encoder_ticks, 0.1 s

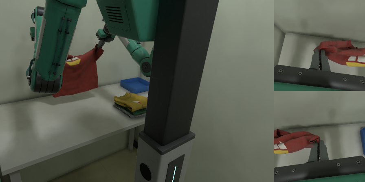R joints 17 -7 -9 108 -2 -90 3, 633 -126 372, 56 13 -82, 12 -99 -7, 3. L joints 17 10 -12 111 7 -91 13, 631 221 378, 59 -2 -81, -4 -100 0, 3. Torso joints 939. Base. Camera -491 479 603, 70 -60 -38, -62 -78 9
2236,1969,1941,3278,2023,1023,2084,3,2246,2164,1915,3314,2126,1017,2192,3,939,0,0,2048

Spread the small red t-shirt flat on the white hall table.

2234,1975,1952,3281,2035,1023,2079,0,2250,2156,1903,3314,2113,1012,2198,0,939,0,12,2049
